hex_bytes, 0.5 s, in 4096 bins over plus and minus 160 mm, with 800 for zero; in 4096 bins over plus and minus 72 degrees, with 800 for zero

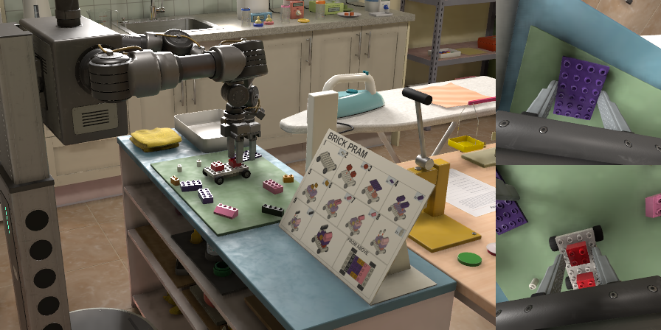R -40 768 1954, 0 100 0, 50 0 -86, 43. L -8 820 2109, 0 100 0, 63 0 -78, 63. Base. Camera 842, 0 38 93, 100 0 0

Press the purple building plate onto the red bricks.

4E4A37698803804CA49B774587763D800800816897800800800
